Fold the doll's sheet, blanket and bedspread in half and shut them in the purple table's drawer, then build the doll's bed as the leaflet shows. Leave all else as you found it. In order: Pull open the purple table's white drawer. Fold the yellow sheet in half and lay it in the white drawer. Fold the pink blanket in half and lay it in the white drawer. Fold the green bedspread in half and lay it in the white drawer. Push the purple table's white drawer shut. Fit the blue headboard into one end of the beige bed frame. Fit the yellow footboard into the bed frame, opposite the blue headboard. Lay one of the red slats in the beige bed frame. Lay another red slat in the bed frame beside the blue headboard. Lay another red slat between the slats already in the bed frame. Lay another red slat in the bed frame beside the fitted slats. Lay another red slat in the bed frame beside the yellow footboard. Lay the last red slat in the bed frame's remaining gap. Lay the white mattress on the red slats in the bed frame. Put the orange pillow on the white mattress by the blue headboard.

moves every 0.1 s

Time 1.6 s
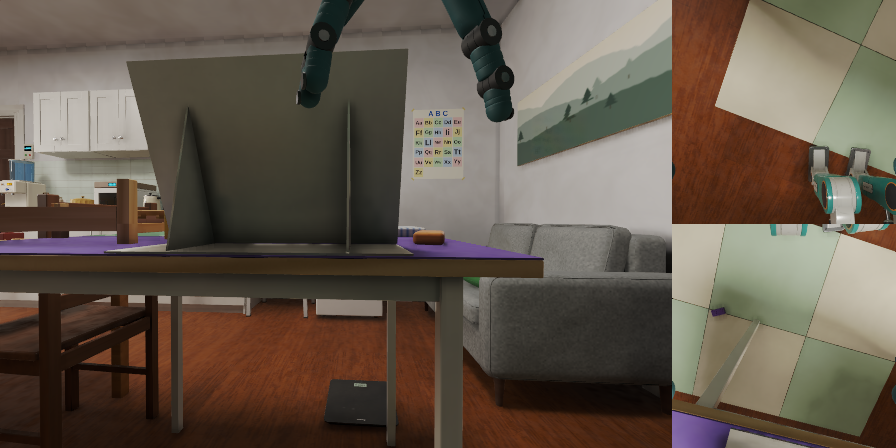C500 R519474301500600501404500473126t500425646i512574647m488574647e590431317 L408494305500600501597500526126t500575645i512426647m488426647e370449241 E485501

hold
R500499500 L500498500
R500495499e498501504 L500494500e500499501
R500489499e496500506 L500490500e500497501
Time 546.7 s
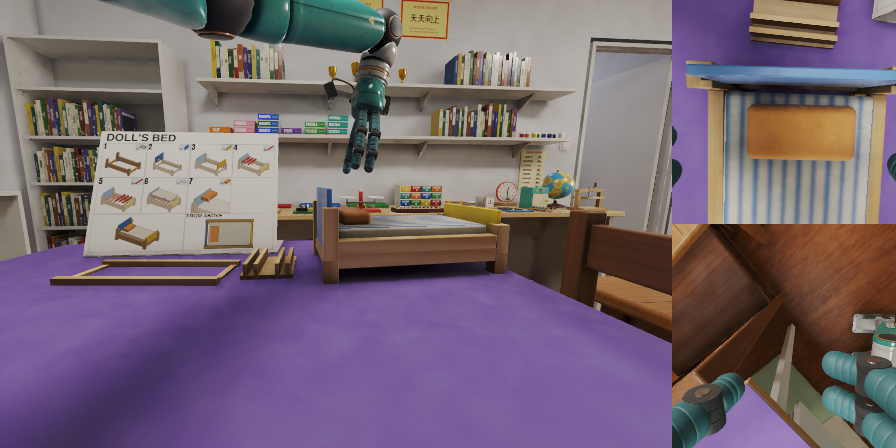C508 R604492246505600507446509417053t500464645i512534647m488534646e632461180 L512489384480598497487500599125t500572646i512429647m488430647e466444339 E534509

Rt500487500 L478493465500509499500e450484498
L477494462500511499500e451488495
L478495463499512499500e457493494
L479496466499512498500
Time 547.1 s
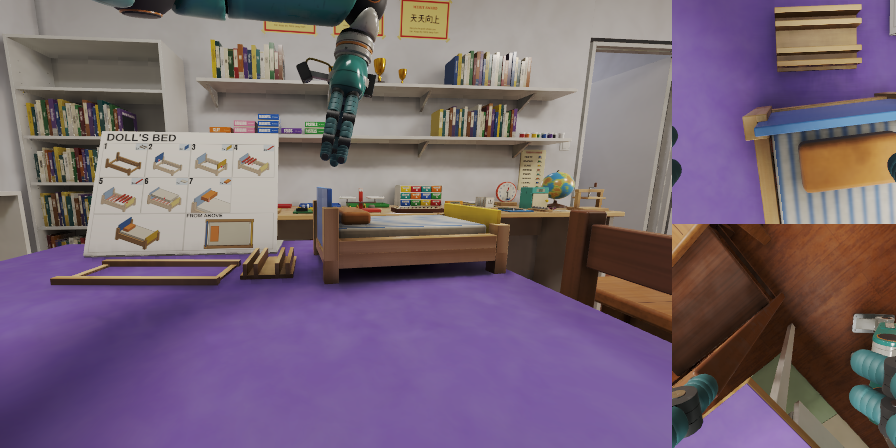C508 R604492246505600507446509417079t500451645i512547646m488547647e632461180 L503486369482598502502499600125t500572646i512429647m488430647e446439337 E534509

L480499468499513498500
L481500470499513499500
L482500471499514499500
L482500471498514498500
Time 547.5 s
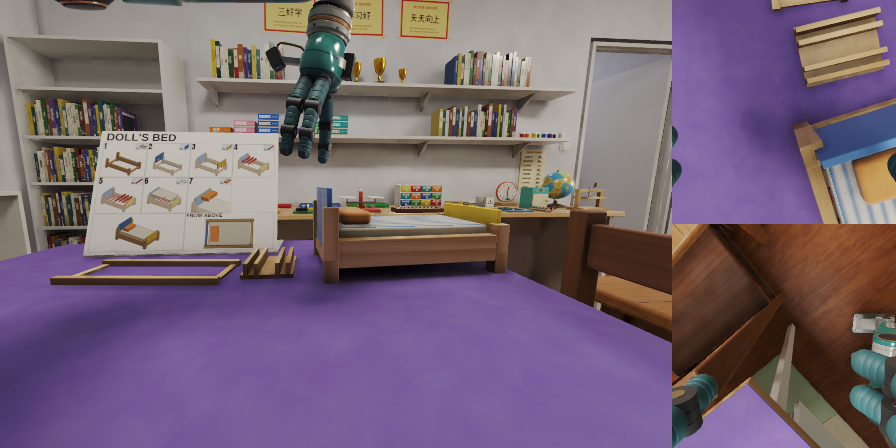C508 R604492246505600507446509417079t500451645i512548646m488548647e632461180 L494486356485599505522499598125t500572646i512429647m488430647e432439334 E534509

L482500472498515498500
L482501473498515498500
L483502474498515498500
L484502475498516498500
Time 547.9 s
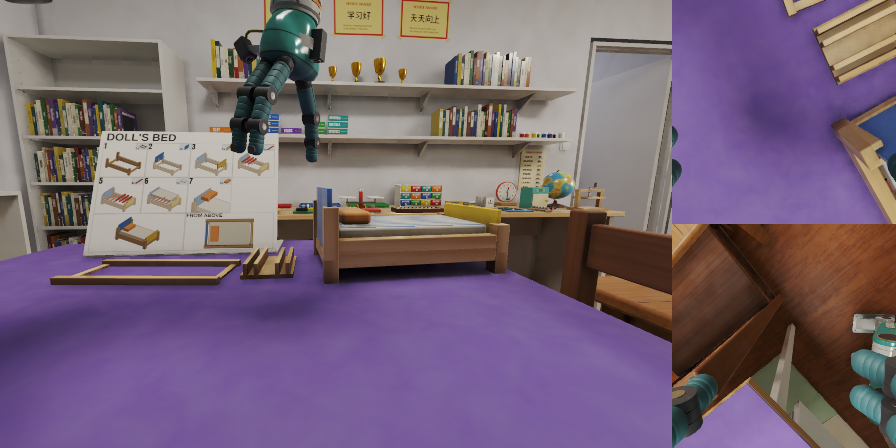C508 R604492246505600507446509417079t500451645i512548646m488548647e632461180 L487486344489599506543499590125t500572646i512429647m488430647e420440329 E534509

L484503476498516498500
L485504477497517498500
L486505479497517498500
L486505481497517498500
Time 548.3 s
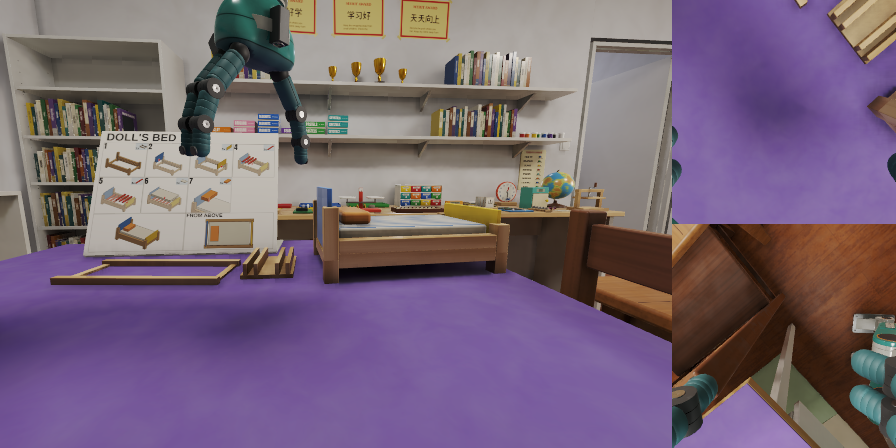C508 R604492246505600507446509417079t500451645i512548646m488548647e632461180 L481488334494600505564500576125t500572646i512429647m488430647e411441324 E534509

L487506483498517497500
L489506486498516497500
L493505490498511499500
L496503494498507500500
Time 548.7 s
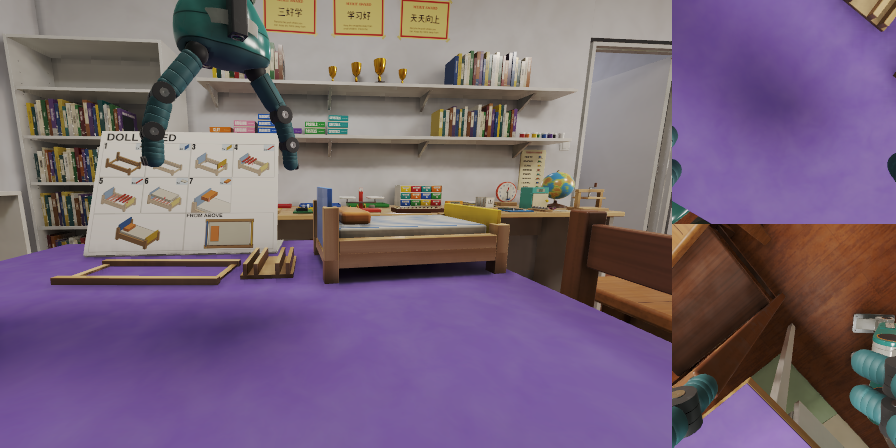C508 R604492246505600507446509417079t500451645i512548646m488548646e632461180 L476490328498600504580499560125t500572646i512429647m488430647e404443318 E534509

hold
hold
hold
hold
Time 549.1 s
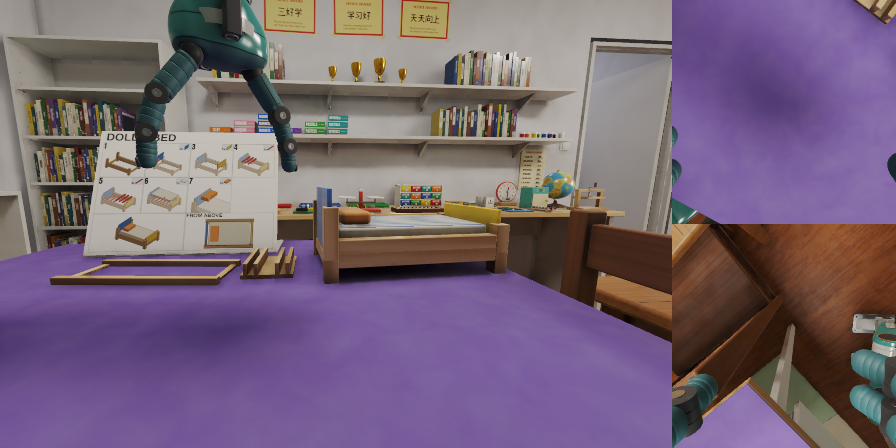C508 R604492246505600507446509417079t500451645i512548646m488548646e632461180 L476491327498600503581500558125t500572646i512429647m488430647e403443318 E534509

hold
hold
hold
hold
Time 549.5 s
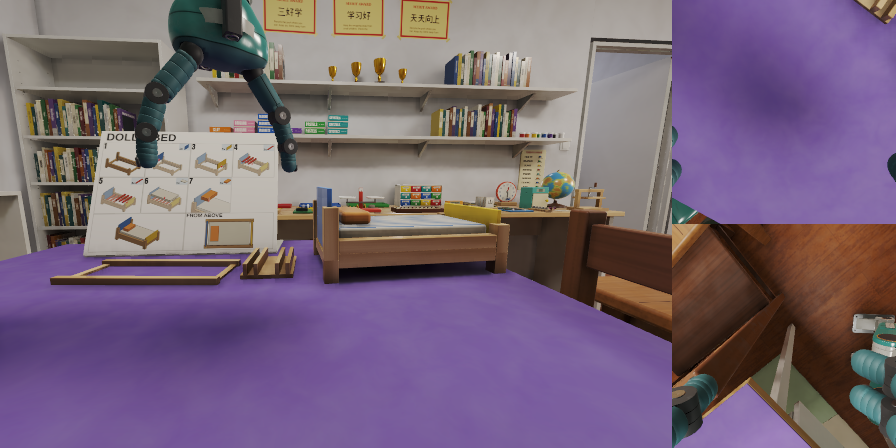C508 R604492246505600507446509417079t500451645i512548646m488548647e632461180 L476491327498600503581500558125t500572646i512429647m488430647e403443318 E534509

hold
hold
hold
hold
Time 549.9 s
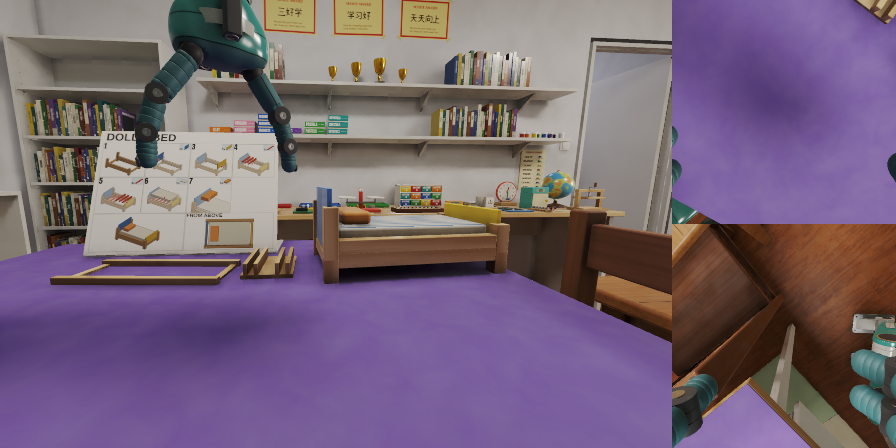C508 R604492246505600507446509417079t500451645i512548646m488548647e632461180 L476491327498600503581500558125t500572646i512429647m488430647e403443318 E534509

done
